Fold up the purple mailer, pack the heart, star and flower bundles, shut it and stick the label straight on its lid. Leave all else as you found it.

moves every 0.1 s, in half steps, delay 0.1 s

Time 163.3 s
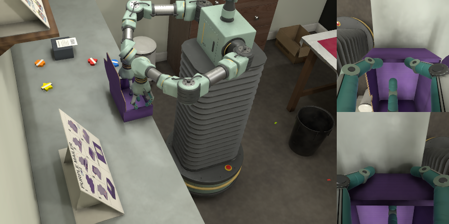C545 R461842634496600509599505488092t500451646i542524647m443532647e469763696 L482827585500600499440499420060t500542648i533481647m471483646e534761539

R506358501m511494500 Lt500511498i515492498m486492500
R508398504m518490502 Lt500492501i497503500m493496500
Rm515492501 L505490504t500485502i488508501
Lt500490501
Rm504498500 Li495503501
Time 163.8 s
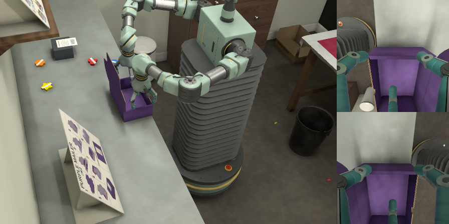C545 R462823634495599509599506488092t500447646i545526647m451528646e470749698 L483822585500600500440500420094t500556646i549472646m454474647e535757538

hold
hold
hold
hold
L506496501
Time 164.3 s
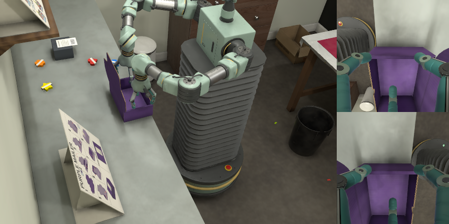C545 R462822634496599510599505488090t500447646i545526647m454526646e470749697 L482822585500600500440500420090t500553646i546473647m454474647e535757538

hold
hold
hold
R525490524496502498500 L525486517500502500500
R547480548493502497500 L546474533500504500500
R567474568489504495500 L564462547
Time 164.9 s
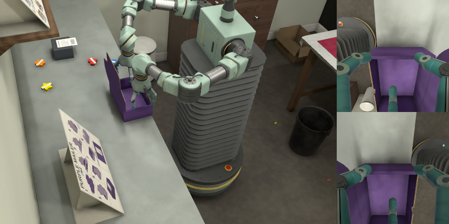C545 R462822634496599509599505488090t500447646i545526647m454526646e470749698 L483822585500600500440500420090t500553646i546473647m454474647e535757538

R576470578488504497500 L569460551500506500500
R579470581486504495500 L554470540
R575472576488504494500 L534482523
R556478556
hold
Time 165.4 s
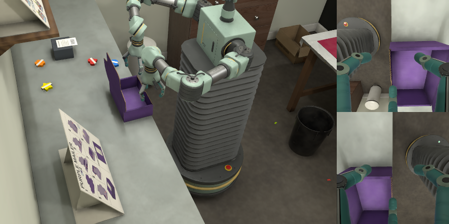C545 R476817649499600501599502485090t500447646i545526647m454526646e472748719 L494816593500600500437500422090t500553646i546473647m454474647e537754537

L503498500
hold
hold
hold
R504498502 B501497502
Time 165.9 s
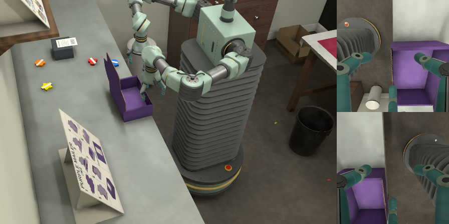C545 R479816652500600500599500485090t500447646i545526647m454526646e472748721 L494816593500600500437500422090t500553646i546473647m454474647e537754537

B504489509
B508477518
B513465527
B518455535
B522447542
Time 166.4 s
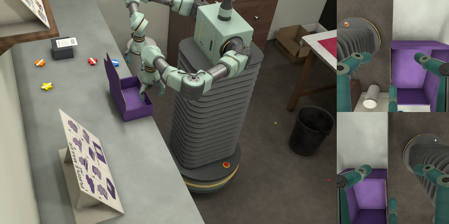C545 R475816652500600501599501489090t500447646i545526647m454526646e463748722 L492816594500600501441500419090t500553646i546473647m454474647e536754542

B524441546
B525438549
B525438549
B524440548
B522445543
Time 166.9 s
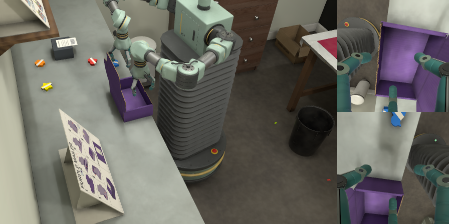C545 R450816657500600500600500507090t500447646i545526647m454526646e425748723 L478816603500600500456500410090t500553646i546473647m454474647e532754560

B520452538
B516461530
B511472522
B505485512
hold
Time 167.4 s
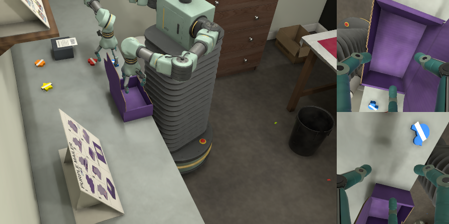C545 R435817658500600500598500518090t500447646i545526647m454526646e407748720 L469816607501600500466500406090t500553646i546473647m454474647e529754568

hold
hold
hold
hold
hold
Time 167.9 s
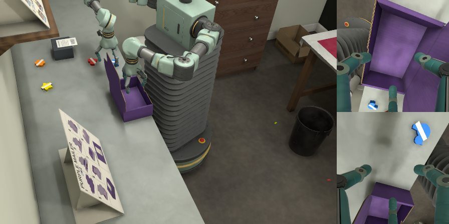C545 R437816657500600500598500519090t500447646i545526647m454526646e406748720 L470816606500600500467500406090t500553646i546473647m454474647e528754568

hold
hold
hold
hold
hold
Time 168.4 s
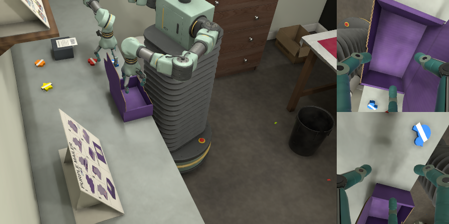C545 R436816657500600500598500519090t500447646i545526647m454526646e406748720 L469816607500600500467500406090t500553646i546473647m454474647e528754568

hold
R474506532500502500500 L528494467500506500500
R447512560 L553490434500512500500
R423520588500504500500 L578486404500516500500
R414520600500504500500 L587484392500518500500
